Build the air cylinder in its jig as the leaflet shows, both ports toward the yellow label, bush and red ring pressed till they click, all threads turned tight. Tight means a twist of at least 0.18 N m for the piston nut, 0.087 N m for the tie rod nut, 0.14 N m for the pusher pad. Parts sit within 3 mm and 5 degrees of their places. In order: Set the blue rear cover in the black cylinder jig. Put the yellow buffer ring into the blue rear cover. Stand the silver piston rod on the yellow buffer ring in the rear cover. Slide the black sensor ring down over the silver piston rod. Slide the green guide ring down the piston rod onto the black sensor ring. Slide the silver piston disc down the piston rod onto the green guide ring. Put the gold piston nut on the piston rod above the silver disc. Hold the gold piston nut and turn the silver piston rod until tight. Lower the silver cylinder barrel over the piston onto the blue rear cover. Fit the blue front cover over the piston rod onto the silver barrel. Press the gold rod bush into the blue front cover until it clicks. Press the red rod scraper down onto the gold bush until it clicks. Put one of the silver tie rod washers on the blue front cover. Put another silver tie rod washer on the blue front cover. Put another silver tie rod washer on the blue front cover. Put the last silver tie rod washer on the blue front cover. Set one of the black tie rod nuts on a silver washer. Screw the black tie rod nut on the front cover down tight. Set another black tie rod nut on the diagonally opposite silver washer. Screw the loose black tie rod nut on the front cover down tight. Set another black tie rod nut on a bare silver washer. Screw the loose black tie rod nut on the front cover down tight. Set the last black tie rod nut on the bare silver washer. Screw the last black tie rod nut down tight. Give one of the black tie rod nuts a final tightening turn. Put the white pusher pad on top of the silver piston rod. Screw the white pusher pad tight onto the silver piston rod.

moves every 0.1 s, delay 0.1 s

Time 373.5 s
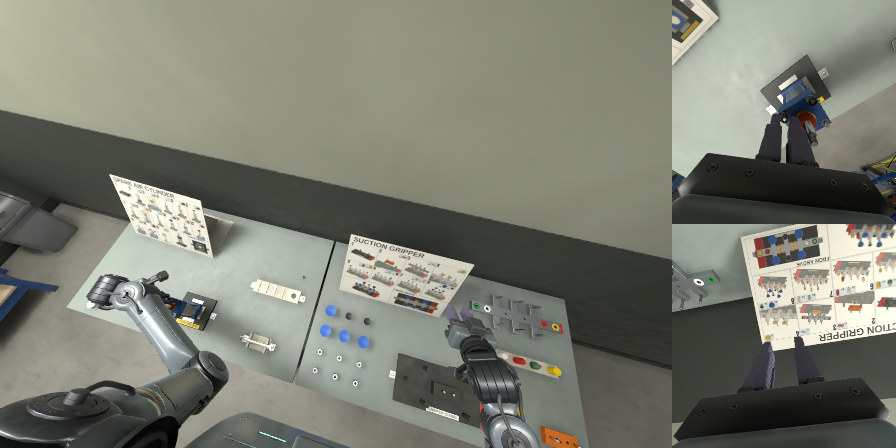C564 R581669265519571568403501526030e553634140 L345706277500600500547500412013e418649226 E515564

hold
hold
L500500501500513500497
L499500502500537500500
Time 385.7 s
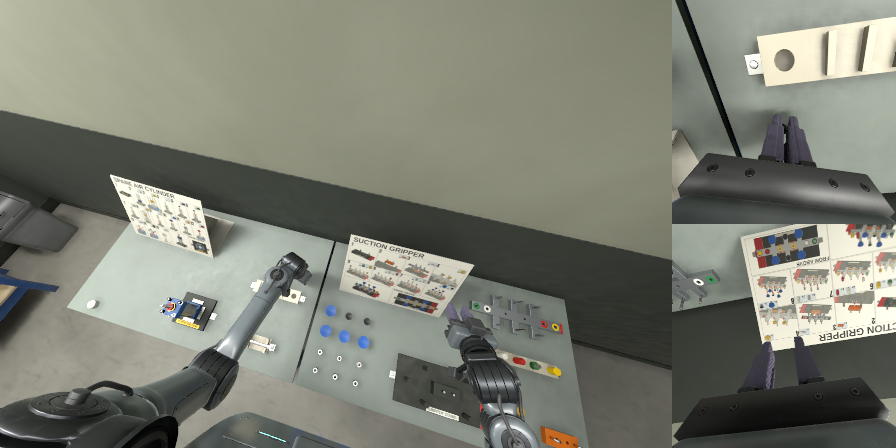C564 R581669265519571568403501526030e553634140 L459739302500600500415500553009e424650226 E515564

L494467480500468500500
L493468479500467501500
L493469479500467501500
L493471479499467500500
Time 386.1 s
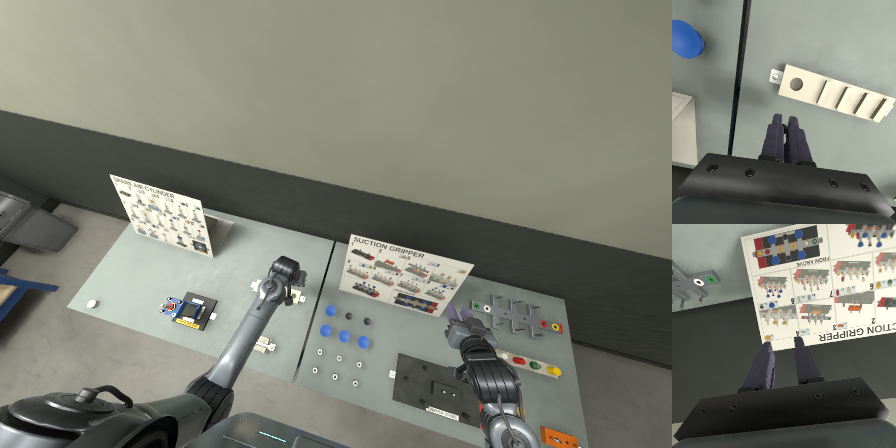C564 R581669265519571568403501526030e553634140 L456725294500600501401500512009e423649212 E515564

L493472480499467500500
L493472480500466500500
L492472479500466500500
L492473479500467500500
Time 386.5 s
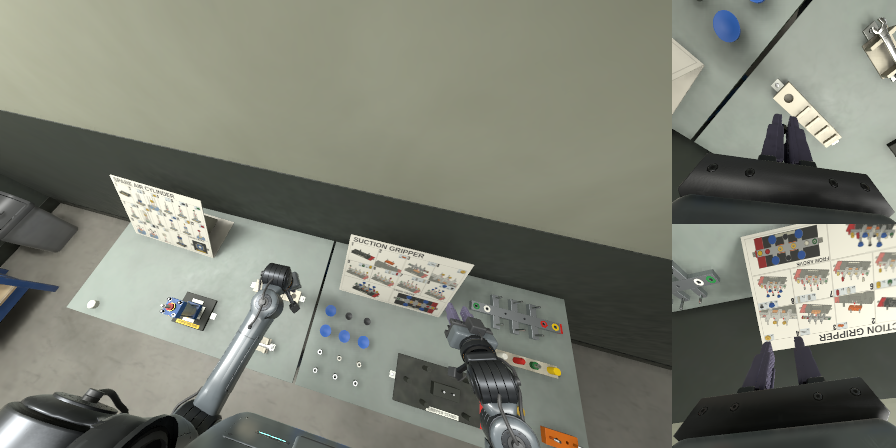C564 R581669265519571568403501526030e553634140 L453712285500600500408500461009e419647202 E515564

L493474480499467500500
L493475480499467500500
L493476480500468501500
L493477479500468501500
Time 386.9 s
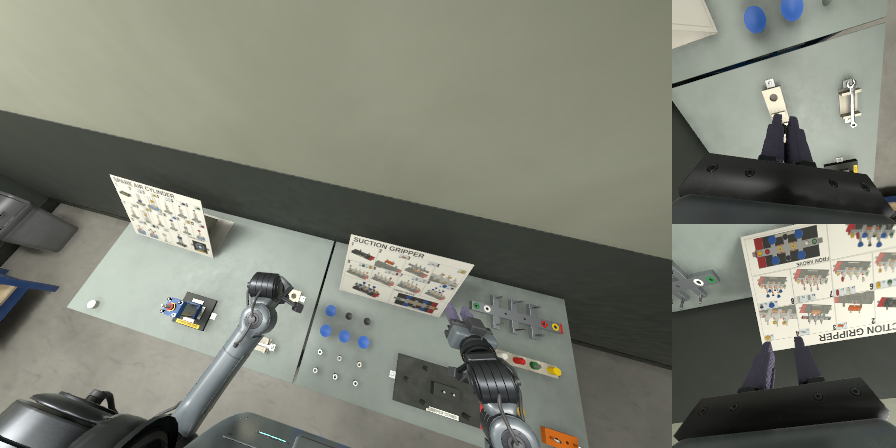C564 R581669265519571568403501526030e553634140 L450700276500600500438500421009e408644197 E515564

L493479481499468500500
L494483482499469499500
L495490486500476500500
L496497490500485500500
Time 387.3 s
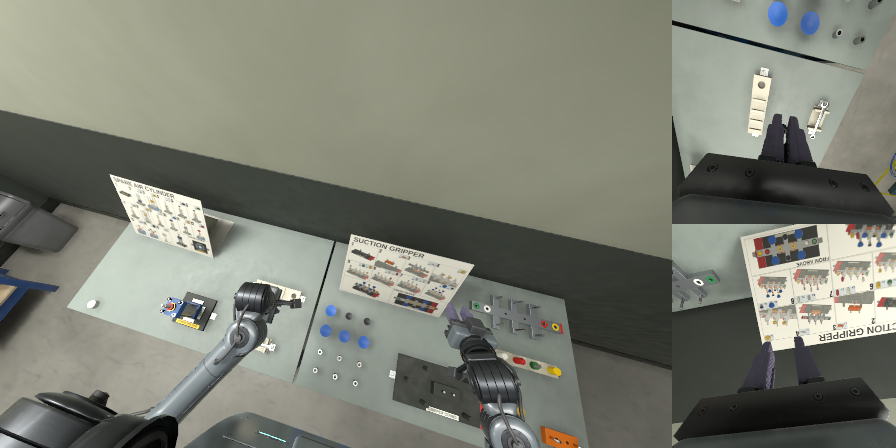C564 R581669265519571568403501526030e553634140 L446691267500600500482500402009e395640197 E515564

L498500495500492500500
hold
hold
hold
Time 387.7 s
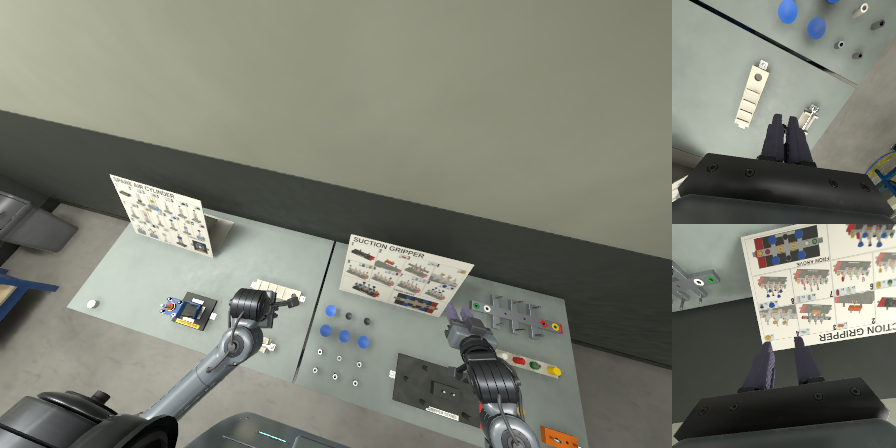C564 R581669265519571568403501526030e553634140 L445690265500600500497500400009e391638196 E515564

B501503503
B505511513
L499500501 B510522527
B514533540
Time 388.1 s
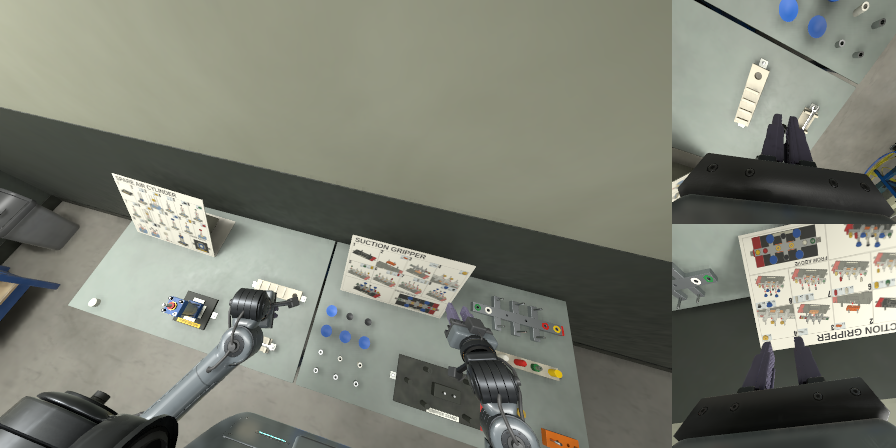C564 R580669266518571568403501525030e552634141 L444690264500600500498500400009e390638196 E515564

B518543551
B521550559
B523555566
B523558569
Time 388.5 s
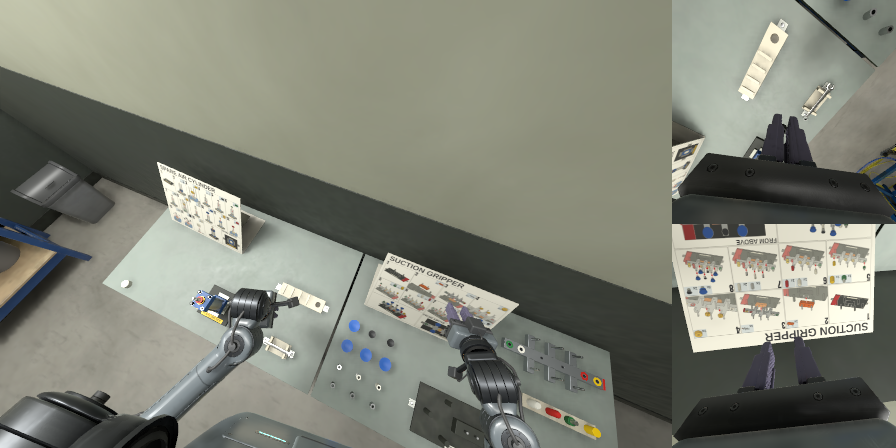C564 R586669270516571569402501522030e562634144 L450690264500600500501500400009e399638194 E515564

B523558570
B523556567
B521551561
B518544553
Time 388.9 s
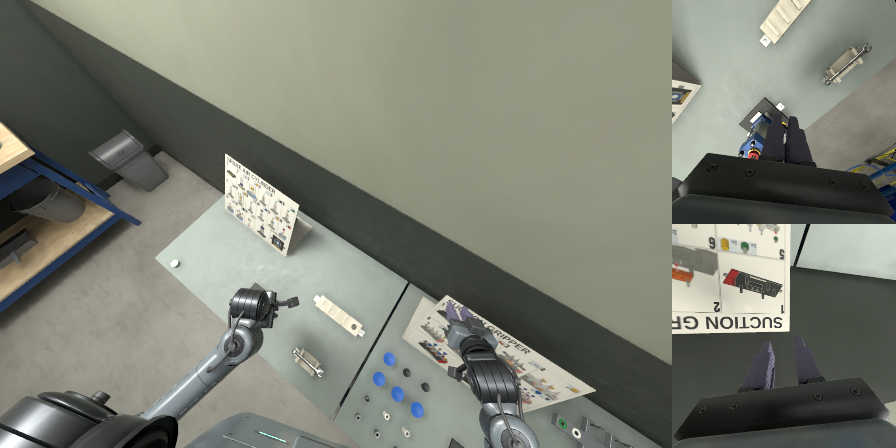C564 R578673269517571569403501523030e554639143 L442695264500600500501500400009e391642193 E515564

B515535543
B511525530
B506513517
hold
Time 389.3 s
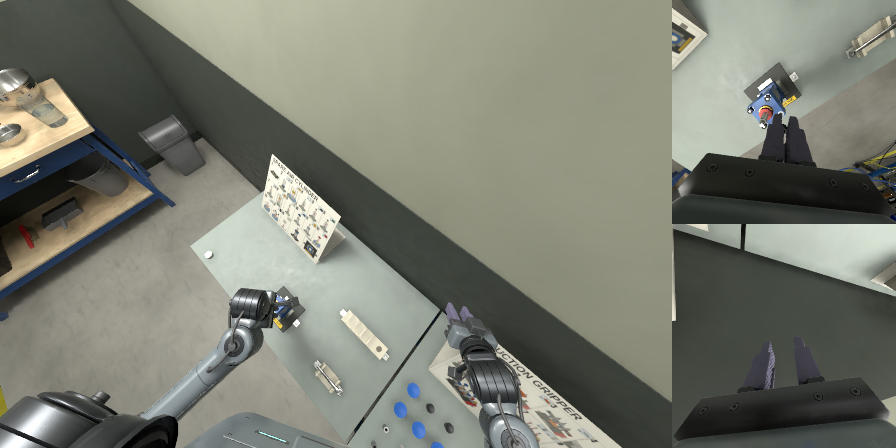C564 R585672269518571568403501524030e559637143 L449693266500600500499500400009e397641197 E515564

hold
hold
hold
hold
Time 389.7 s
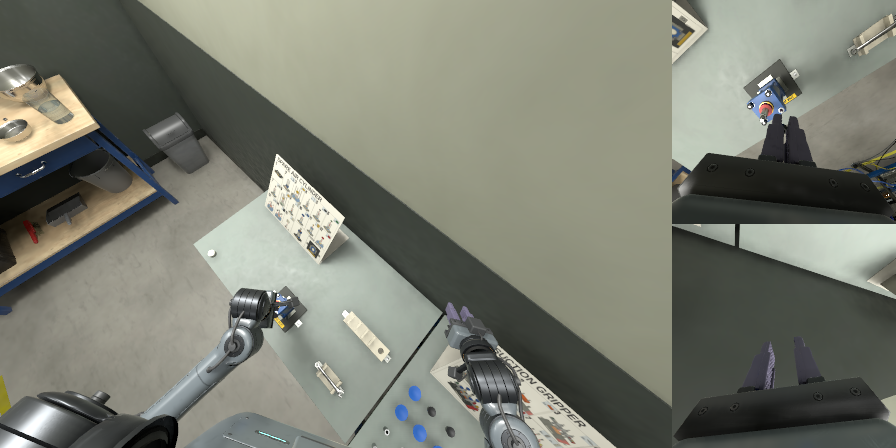C564 R587672267519571568403501526030e559637142 L451693266500600500497500400009e397641198 E515564

hold
L500506500
L500512500
L500518500
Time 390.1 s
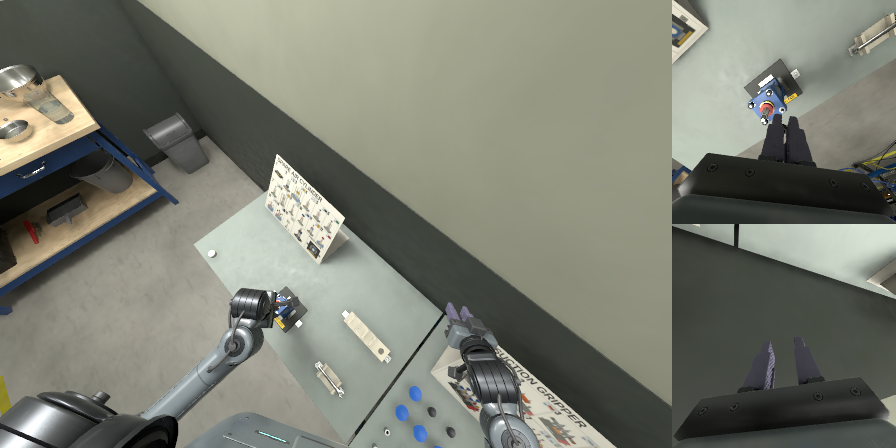C564 R587672267519571568403501526030e559637142 L451694266500600500497500400009e398641197 E515564

L500522501
L500520501
L500514501
L499507501
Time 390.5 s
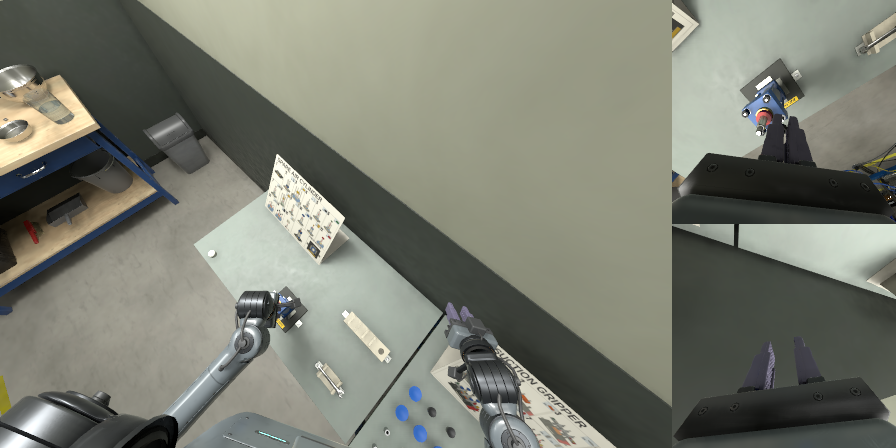C564 R587672267519571568403501526030e559637142 L451703266500600500497500400009e406643193 E515564

L500502500
hold
L500500500
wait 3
L501500500
hold
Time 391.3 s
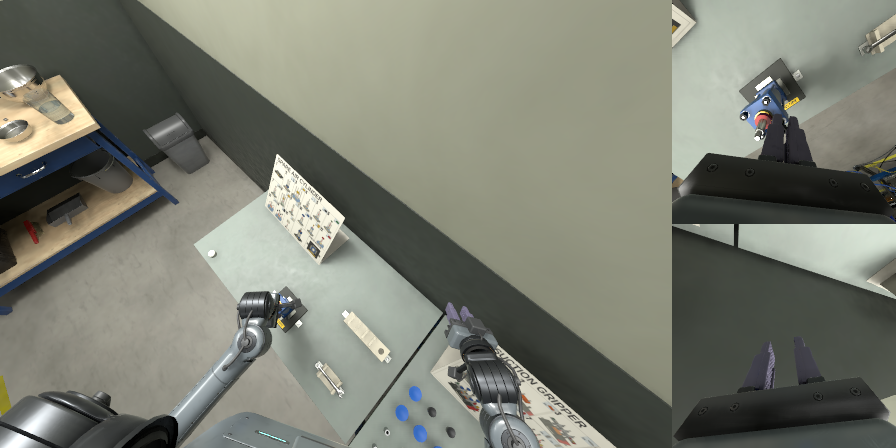C564 R587672267519571568403501526030e559637142 L451705267500600500497500400009e407643192 E515564

hold
hold
L500504500
L500507500
L500508499
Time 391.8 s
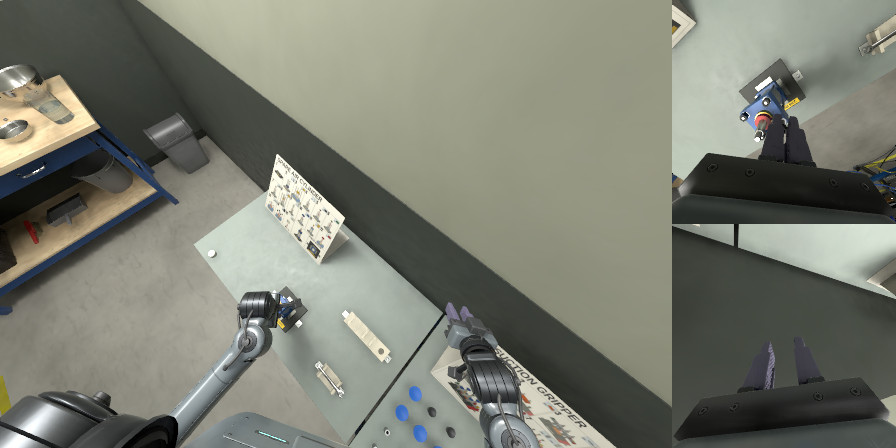C564 R587672267519571568403501526030e559637142 L451705267500600500497500400009e408643192 E515564

L499507500500501500500
L500505500
hold
L500500500
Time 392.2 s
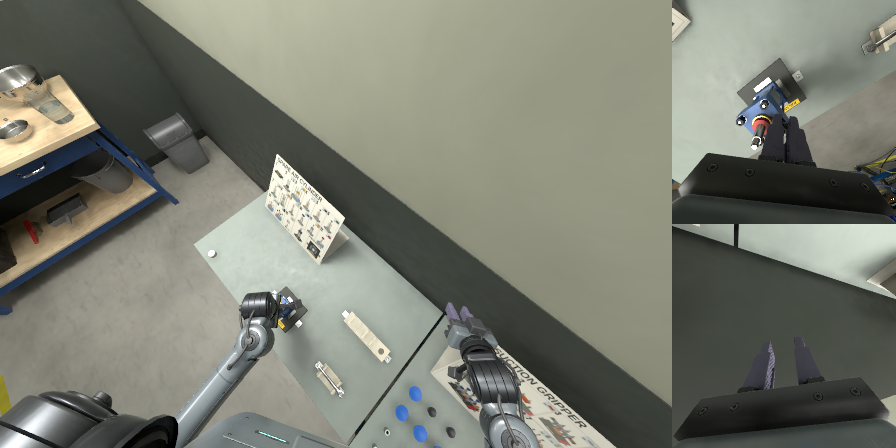C564 R587672267519571568403501526030e559637142 L451708266500600500497500400009e411643190 E515564

hold
L500500500500504500500
L500500498500525500500
L499500497500547500500
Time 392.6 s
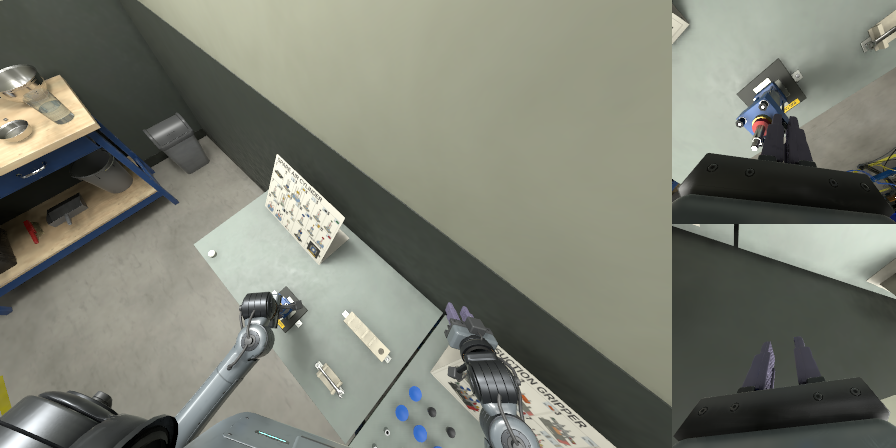C564 R587672267519571568403501526030e559637142 L451708266500600500489500401009e411643190 E515564

L498500496500556500500
L497500496500558500500
L496500497500559500500
L496500498500559500500
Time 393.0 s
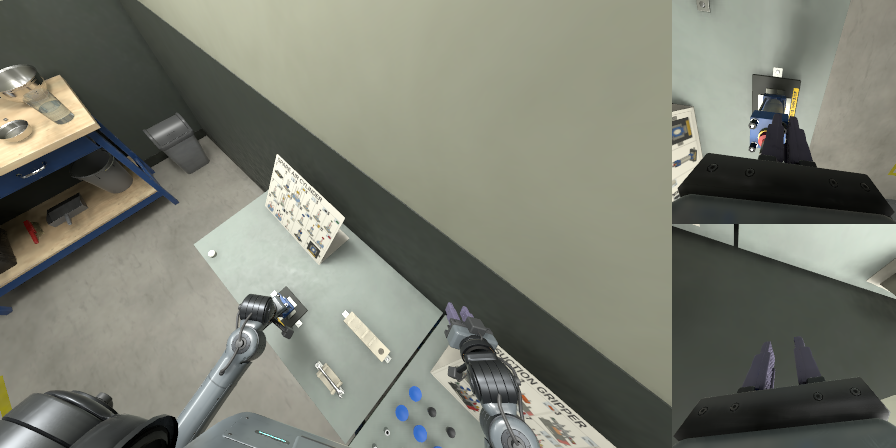C564 R587672267519571568403501526030e559637142 L450708265500600500418500443009e413641184 E515564

L495500499500558500500
L495500500500558500500
L495500501500558501500
L496500502500558501500
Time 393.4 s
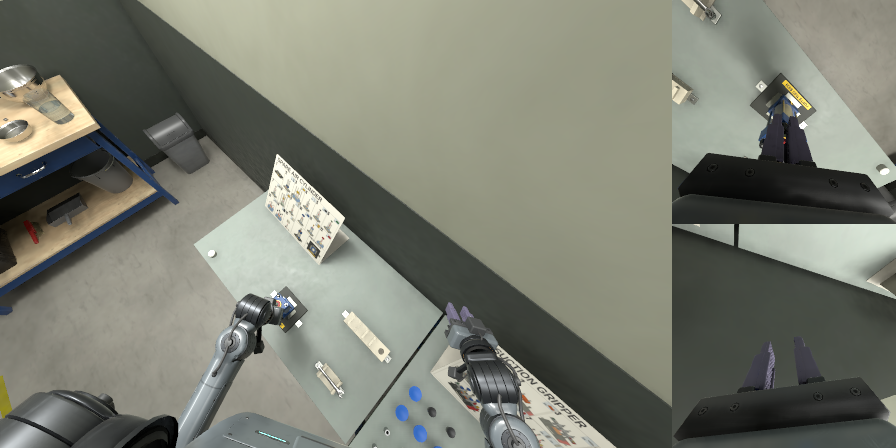C564 R587672267519571568403501526030e559637142 L448708264500600500404500529009e418640180 E515564

L496500503500558500500
L497500504500558500500
L498500504500558501500
L498500504500555501504
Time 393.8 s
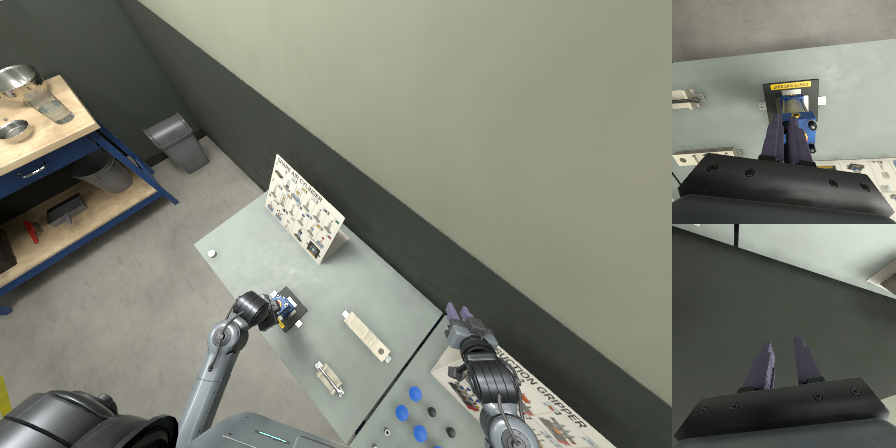C564 R587672267519571568403501526030e559637142 L447708266500600500462500593009e425641180 E515564

L499500503500534500500
L499500501500511500500
hold
L500500500500496500500
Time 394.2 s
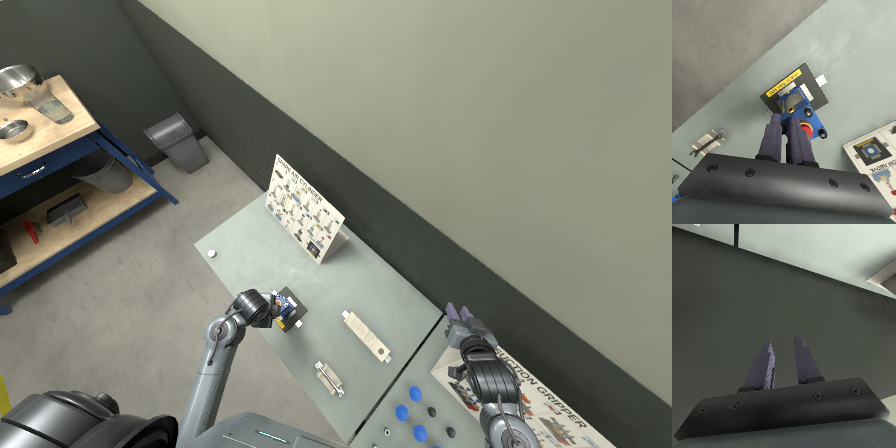C564 R587672267519571568403501526030e559637142 L446708267500600500503500600013e428642182 E515564

L500500498500475500500
L499500495500453500500
L500500494500443500500
L503500495500441500500
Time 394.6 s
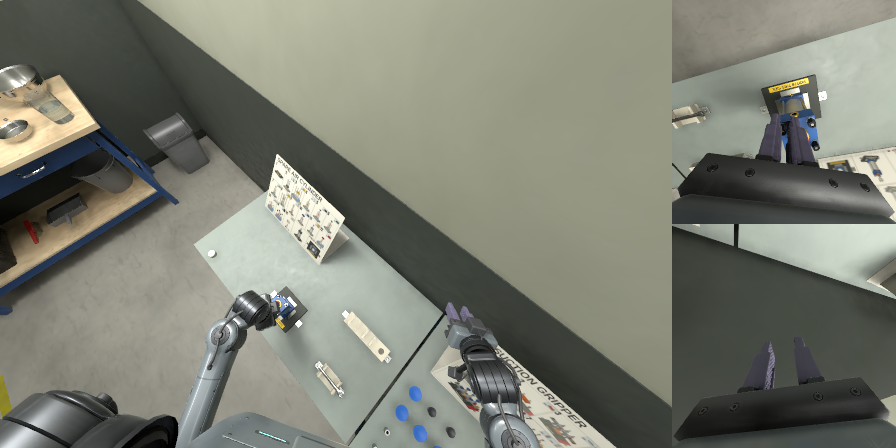C564 R587672267519571568403501526030e559637142 L446708265500600500457500590013e426641180 E515564

L504500496500441500500
L505500497500442500500
L506500498500442500500
L506500500500441500500
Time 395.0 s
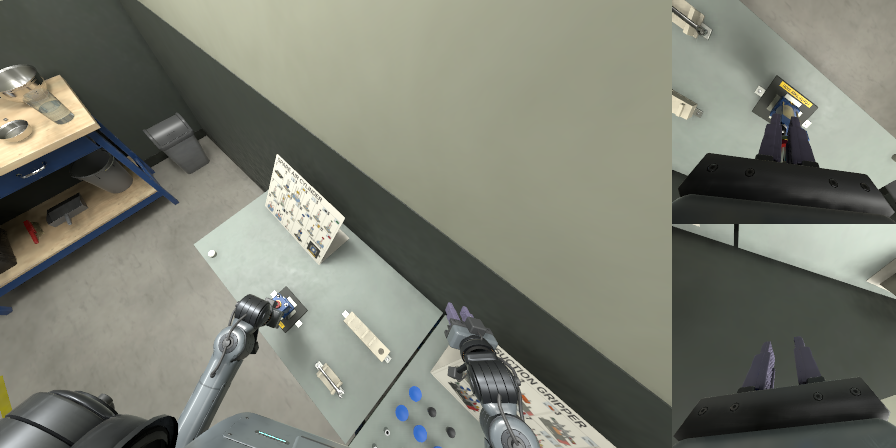C564 R587672267519571568403501526030e559637142 L448708264500600500402500522013e419640179 E515564

L506500501500441500500
L506500502500442500500
L505500504500442500500
L504500505500442500500
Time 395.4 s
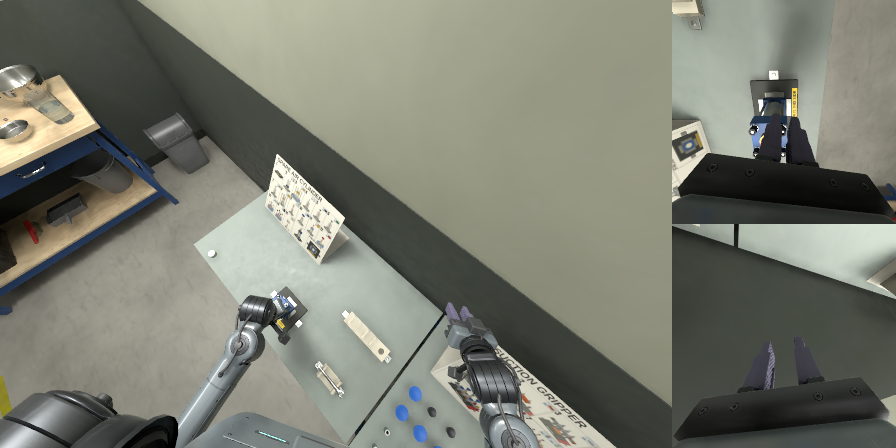C564 R587672267519571568403501526030e559637142 L451708264500600500422500437013e414641183 E515564

L502500505500442500500
L499500505500446500495
L499500503500466500500
hold
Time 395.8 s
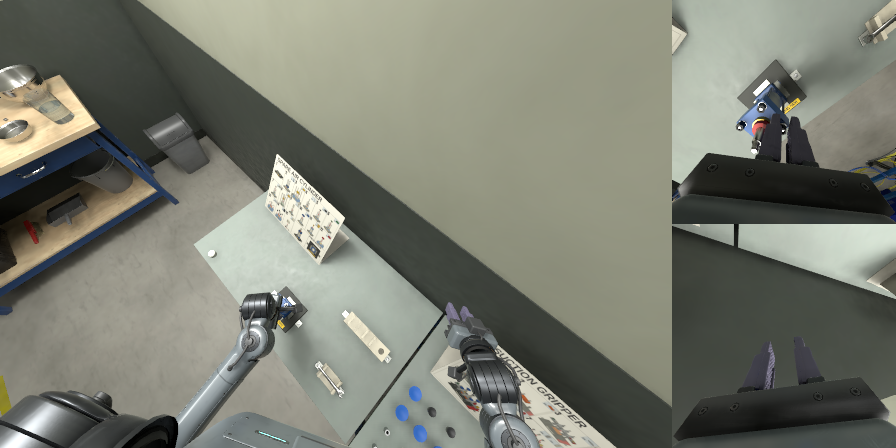C564 R587672267519571568403501526030e559637142 L451708266500600500493500400013e412643189 E515564

hold
L499500500500504500500
L499500498500525500500
L498500497500547500497
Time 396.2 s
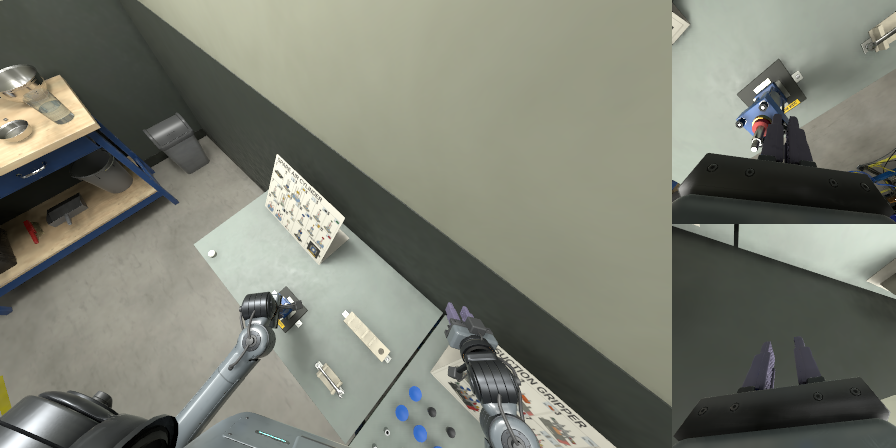C564 R587672267519571568403501526030e559637142 L451708266500600500490500401010e412643190 E515564

L497500496500557500500
L497500497500559500500
L496500498500559501500
L495500498500558500500
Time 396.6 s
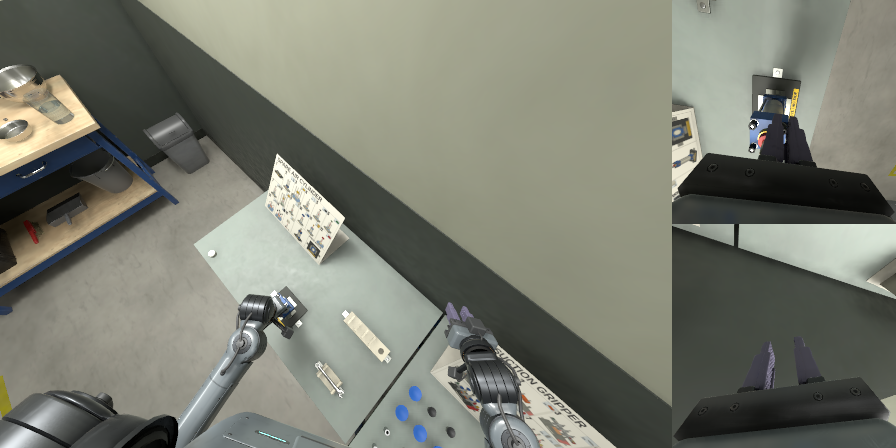C564 R587672267519571568403501526030e559637142 L450708265500600500418500443009e414641184 E515564

L495500500500558500500
L496501500500558500500
L495500502500559500500
L496500503500558500500
